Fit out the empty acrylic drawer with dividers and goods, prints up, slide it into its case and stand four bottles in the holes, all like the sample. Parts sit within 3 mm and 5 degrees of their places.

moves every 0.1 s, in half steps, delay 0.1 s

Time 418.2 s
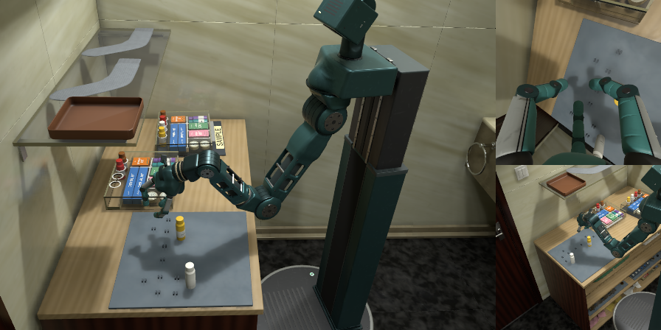C535 R438718499455589503589545491040t500472653i525514652m475514652e520721515

R569502386499484503500
R569502386502484503500
R569506386502484503500
R569510389502486503500
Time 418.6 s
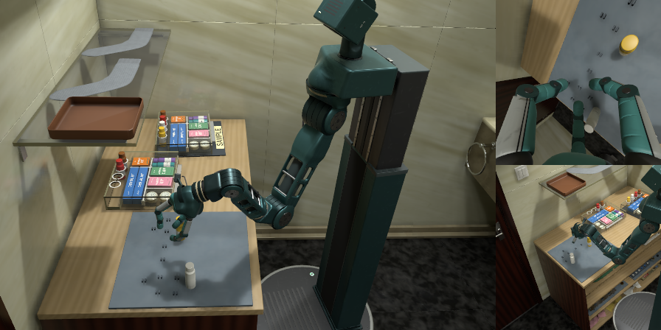C535 R453718475452588498588548502040t500472653i525514652m475514652e530724506

R558514406499490503500
R544518427499492503500
R526518456
R512516477500496500500
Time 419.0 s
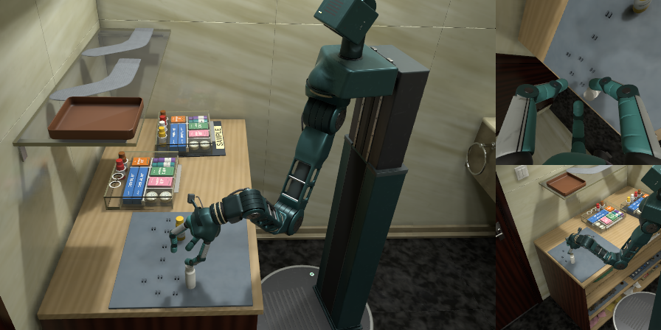C535 R464721457450587495586550508040t500472653i525514652m475514652e537724500

R505510493
hold
R500500500
hold
R500502500
R499512498
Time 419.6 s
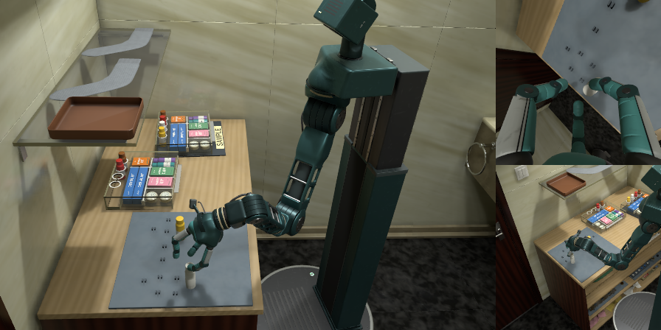C535 R465723455450587495586550509040t500472653i525514652m475514652e539725500

R500524496
R501530497
R500530500
R498524501
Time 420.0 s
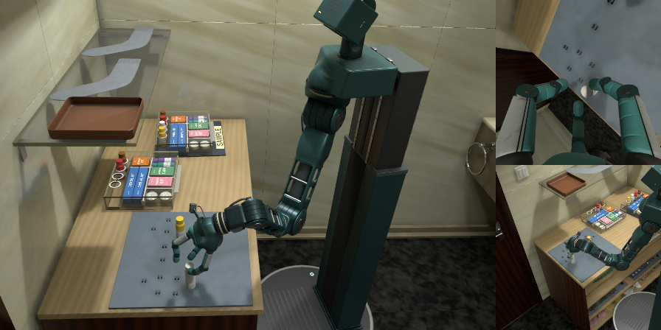C535 R465727455450587495586550509040t500472653i525514652m475514652e540726502

R498516501
R500508500
hold
hold
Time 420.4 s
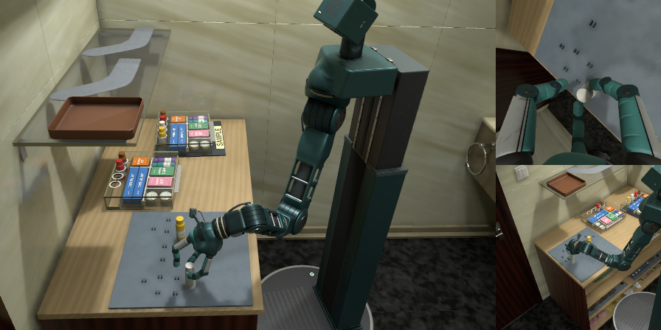C535 R465731455450587495586550509040t500472653i525514652m475514652e541727503

Rt500503500i498499500m502499500
Rt500505500i496498500m504498500
Rt500505500
Rt500505500i496498500m504498500
Rt500504500i496498500m504498500
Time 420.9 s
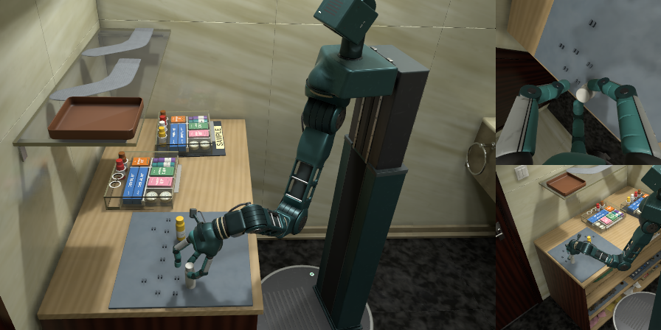C535 R465731455450587495586550509033t500476653i522513652m478513652e541727503

Rt500503500i496498500m504498500
Rt500502499i498499499m501499499
Rt500504498i495497497m505497497
Rt500507497i491495496m509495496
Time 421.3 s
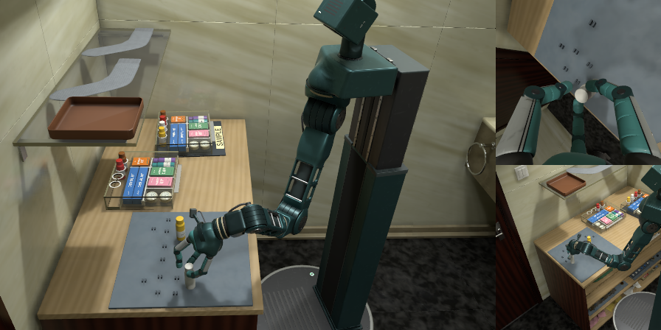C535 R465731455450587495586550509026t500481652i519511653m481511652e541727503

Ri491495496
hold
hold
R500488500
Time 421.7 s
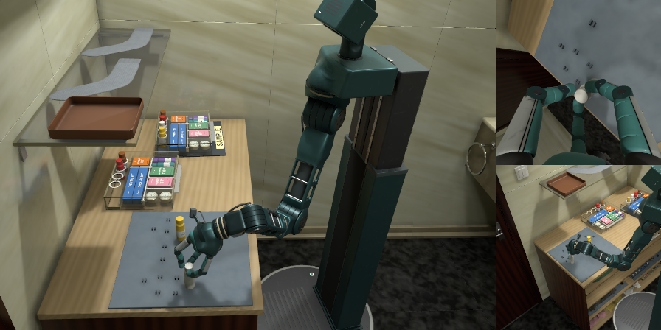C535 R465731455450587495586550509020t500487650i518510652m482510652e541727503

R499472503
R492444511
R482424526500502500500
R462420555499506498500
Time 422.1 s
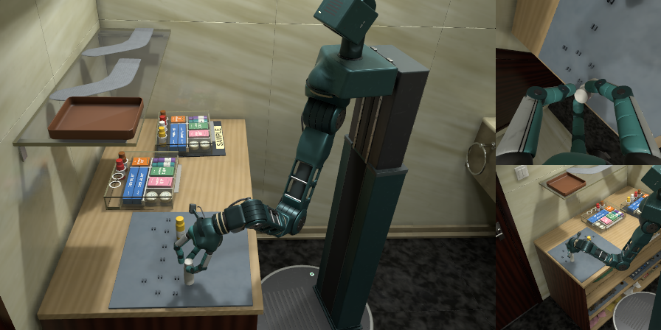C535 R464725456450587495586550509020t500487650i518510652m482510652e539725501

R443432587501510497500
R430454605501514497500
R426474610501518497500
R423490613500522496500
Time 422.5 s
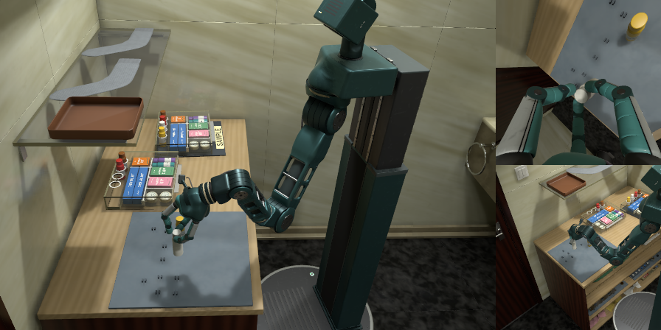C535 R454711471451587498587549503020t500487650i518510652m482510652e528721501

R423496613501526497500
R423498613501528497500
R422498612501528497500
R423500613500528500500
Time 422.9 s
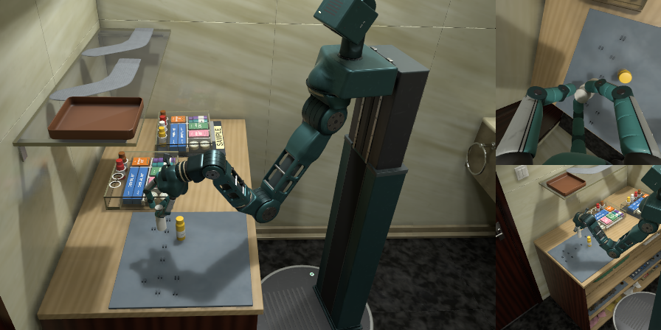C535 R437710495454589506588546488020t500487650i518510652m482510652e517718508

R423500613501530502500
R424498611503530501500
R422498612503530501500
R422500612502528503500
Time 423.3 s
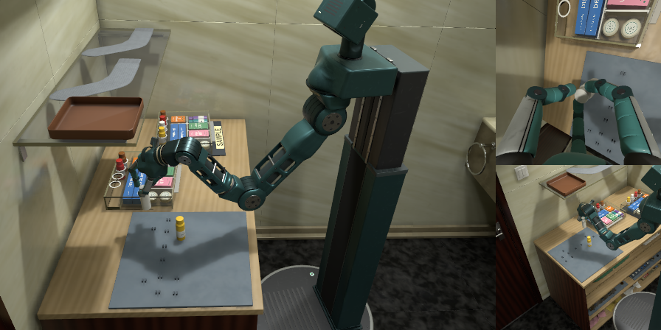C535 R421710519457589516584545470020t500487650i518510652m482510652e506712516

R422500612502528503500
R422500612502528503500
R422500612503526505500
R424504611503524505500
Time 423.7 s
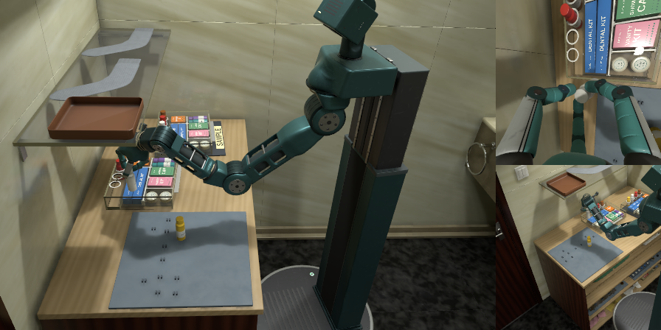C535 R405710543461589525576546454020t500487650i518510652m482510652e496703525

R427508604503520505500
R440514586503516505500
R455518564502510503500
R472520536502506503500
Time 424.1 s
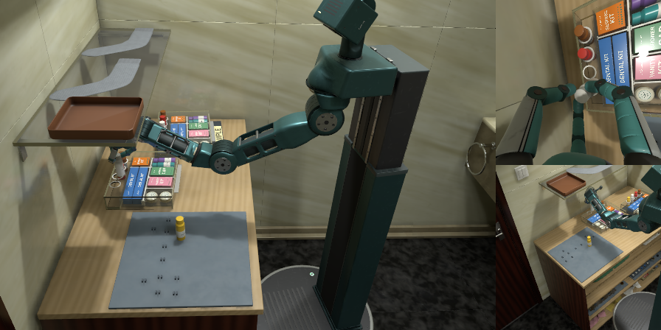C535 R390712565463587532567549443020t500487650i518510652m482510652e486689534

R484520513
R494514501
hold
hold
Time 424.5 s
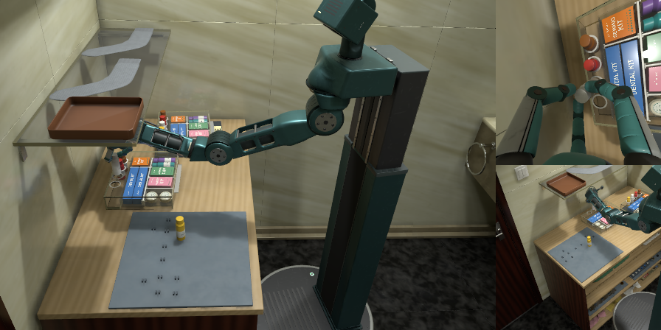C535 R386716570463587533564550442020t500487650i518510652m482510652e484684536

hold
R502502499496500497500
R502506499495500496500
R503510501496500497500
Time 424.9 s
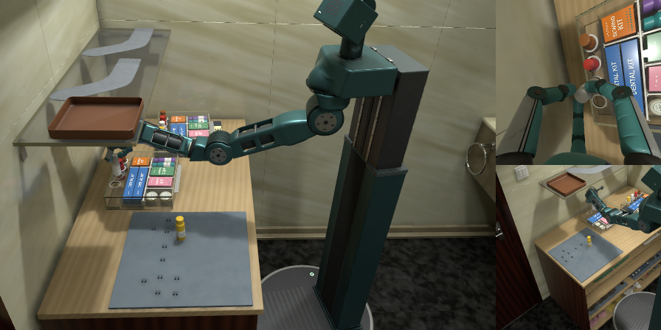C535 R386716570464587532565548441020t500487650i518510652m482510652e484684536

R502512499m508496496
R500512500
R499512498
R500512500
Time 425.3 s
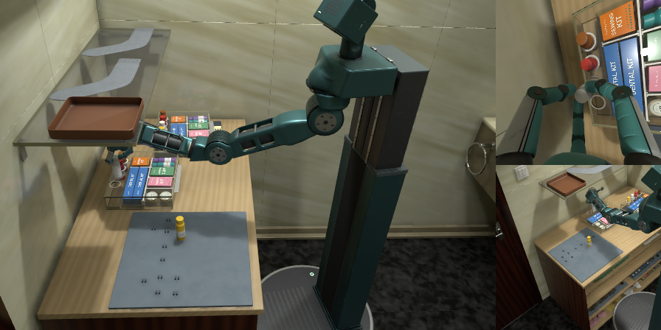C535 R386719570465588531565547441020t500487650i518510652m482510651e484684536

R500512500
R500512500
R500512500
R502510499
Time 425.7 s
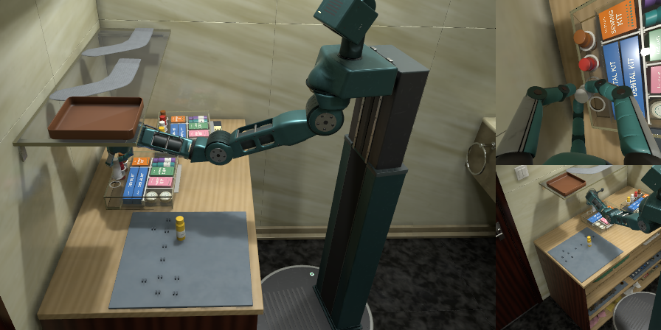C535 R386721570465588531565547441020t500487650i518510652m482510651e484684536

R500510500
R500510500
R500510500
R500512500
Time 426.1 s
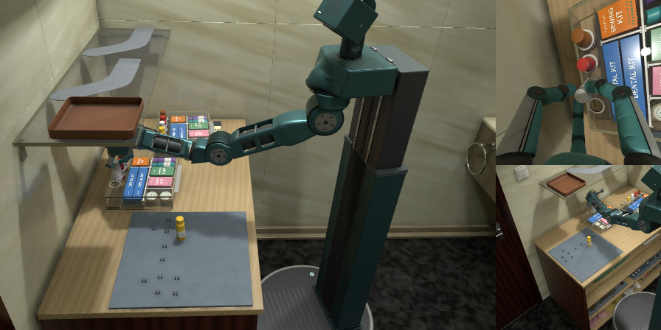C535 R386724570464588531565547441020t500487650i518510652m482510651e484685536

R500512500
R500510500
R502512499
R500512500
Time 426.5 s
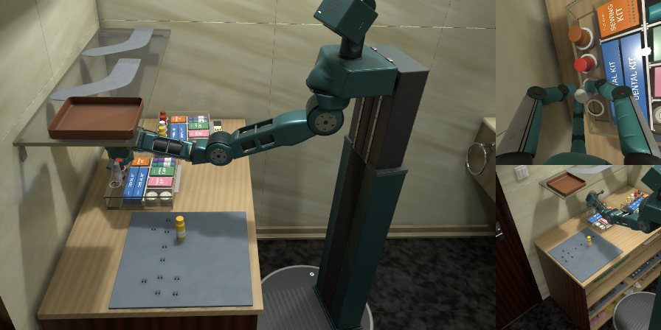C535 R386726570464588531565547441020t500487650i518510652m482510651e484685536

R499512498
R500510500
R500510500
R500512500
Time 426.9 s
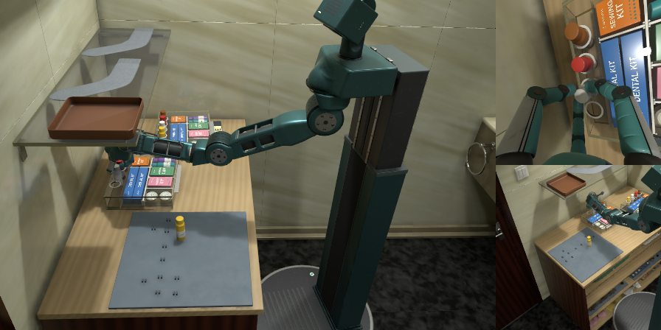C535 R386729570464588531565547441020t500487650i518510652m482510651e484685536

R500510500
R502508499
hold
Rm507496497
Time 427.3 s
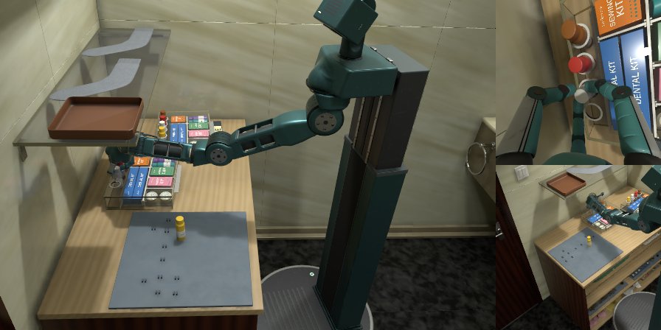C535 R387731570464588531565547441020t500487650i518510652m482510651e484685536

hold
Ri493496497m506497498
Ri497498499m503499499
Rt500499500i501500500m499500500
hold
Rt500498500i501501500m499501500
Rt500497500i502501500m498501500
Rt500495500i504502500m496502500
hold
Rt500494501i502501500m498501500
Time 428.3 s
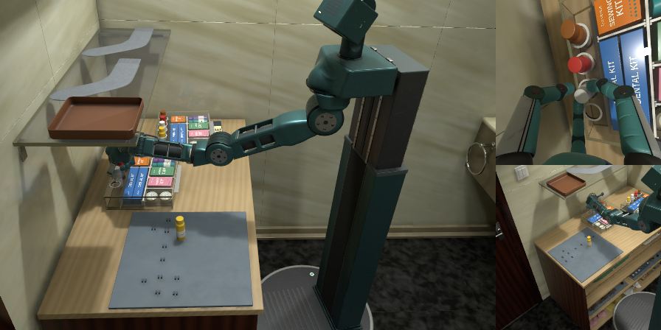C535 R387731570465588531565547441027t500483650i521512652m479512652e484685536

Rt500494502
Rt500494502
Rm500500501
Rt500498501
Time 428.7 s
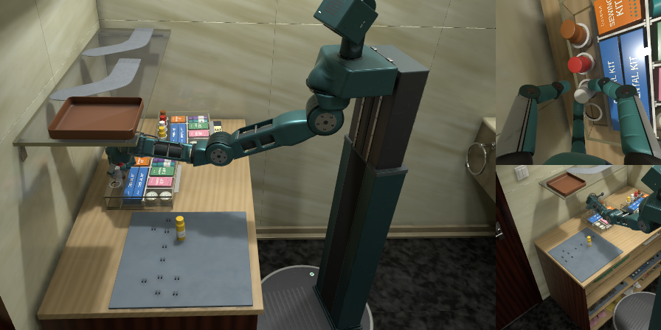C535 R387731570465588531565547441035t500475652i523513652m477513652e484685536

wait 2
R500488500t500499500
R501476497t500498500i502501501m498501500
R510460490
R525454475i501501500
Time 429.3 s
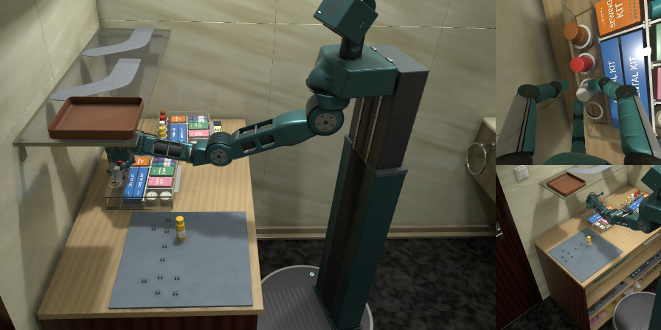C535 R387728570464588531565547441037t500473652i523513652m477513653e484685536

R545460454
R562470438499502498500
R576480423498504497500
R587486413498508497500
